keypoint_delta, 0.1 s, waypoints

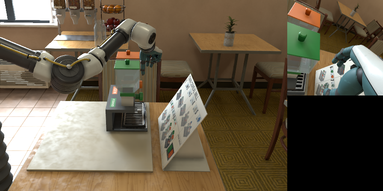R 20 404 1154, -5 98 19, 36 -16 92, 60, tips 15 9 124, 23 84 125, 6 84 125, -10 40 66, -21 39 59. Base. Camera 1516, 1 42 91, 100 -2 0

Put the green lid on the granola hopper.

R551521458471495513466492514t500500500i500500500m500500500r500500499l500500500 B500500500
